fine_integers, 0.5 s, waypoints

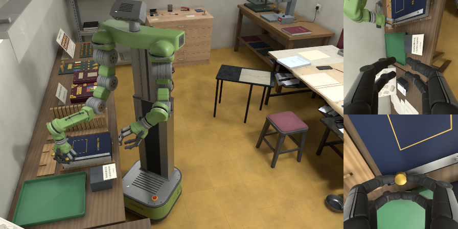R 561 -193 45, 5 2 -100, -35 94 0, 18, tips 18 -17 131, 18 17 130, -18 6 125, -18 -6 126. L 472 185 278, 46 -59 -67, -41 52 -75, 20, tips 18 18 147, 18 -18 146, -18 -18 146, -18 18 147. Base. Camera 1285 895 1208, -72 -38 -58, -46 89 -1
56050,-19348,4491,-5417,30436,181,1816,1789,-1669,13076,1842,1747,13002,-1842,573,12517,-1842,-615,12561,47198,18541,27793,-8650,25047,-11214,2014,1842,1794,14664,1842,-1819,14636,-1842,-1819,14636,-1842,1765,14682,0,0,0

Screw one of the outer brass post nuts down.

55495,-21208,4535,10987,28909,-289,404,1880,-1081,12690,1842,771,12544,-1842,818,12667,-1842,-729,12591,47161,18502,27813,-8646,25051,-11199,1963,1842,1787,14665,1842,-1758,14704,-1842,-1757,14704,-1842,1772,14704,0,-3,-1
